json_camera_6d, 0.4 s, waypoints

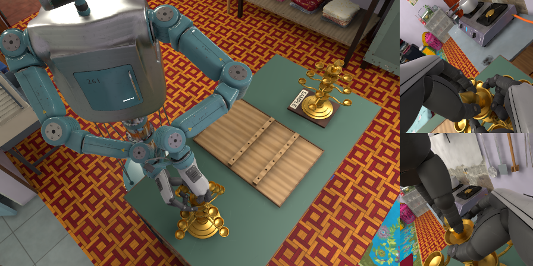R -14 203 901, 92 30 24, -13 84 -53, 34, tips 15 13 125, 15 80 125, 6 43 73. L -7 190 876, 6 54 84, -71 -57 42, 18, tips 15 -27 125, 24 -59 126, 7 -61 126. Base. Camera 1939, -7 -54 -84
{"right": {"position": [-0.014, 0.203, 0.901], "rotation": [0.360, -0.457, -0.813, -0.131, 0.838, -0.529], "gripper": 0.034, "thumb": [0.015, 0.013, 0.125], "index": [0.015, 0.080, 0.125], "middle": [0.006, 0.043, 0.073]}, "left": {"position": [-0.007, 0.190, 0.876], "rotation": [-0.706, 0.617, -0.347, -0.706, -0.573, 0.417], "gripper": 0.018, "thumb": [0.015, -0.027, 0.125], "index": [0.024, -0.059, 0.126], "middle": [0.007, -0.061, 0.126]}, "base": [0.000, 0.000, 0.000]}

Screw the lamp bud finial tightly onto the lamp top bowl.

{"right": {"position": [-0.014, 0.204, 0.901], "rotation": [0.360, -0.457, -0.813, -0.131, 0.838, -0.529], "gripper": 0.018, "thumb": [0.017, 0.045, 0.117], "index": [0.019, 0.046, 0.116], "middle": [0.006, 0.043, 0.069]}, "left": {"position": [-0.007, 0.190, 0.879], "rotation": [-0.775, 0.555, -0.301, -0.629, -0.634, 0.450], "gripper": 0.000, "thumb": [0.018, -0.060, 0.112], "index": [0.021, -0.043, 0.119], "middle": [0.005, -0.046, 0.118]}, "base": [0.000, 0.000, 0.000]}
